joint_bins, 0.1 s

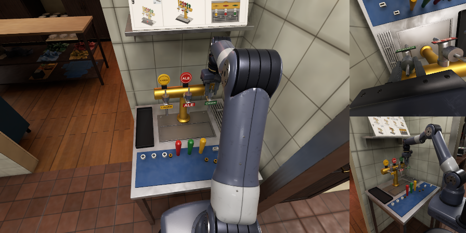R joints 12 43 57 0 81 165, 601 -112 265, 0 0 -100, -6 100 0, 32. Torso joints 511. Base. Head -8 47. Camera 20 143 756, 67 -9 -74, -13 -99 0

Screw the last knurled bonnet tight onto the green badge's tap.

128 128 128 128 128 128 109 128 128 128 128 128 128
